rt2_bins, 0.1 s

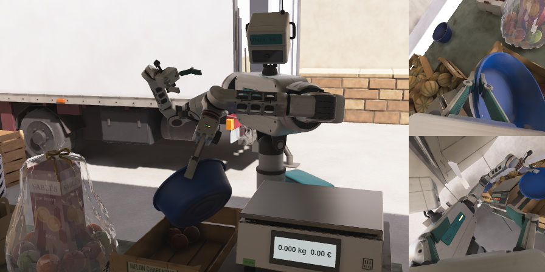R 395 -98 422, -40 91 -7, 84 34 -42, 144. L 673 549 223, 54 35 -77, -19 -84 -51, 10. Camera 1155 1763 657, -39 -89 -24, -91 41 -3

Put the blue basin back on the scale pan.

0 128 128 128 128 128 128 0 123 138 133 120 119 136 255
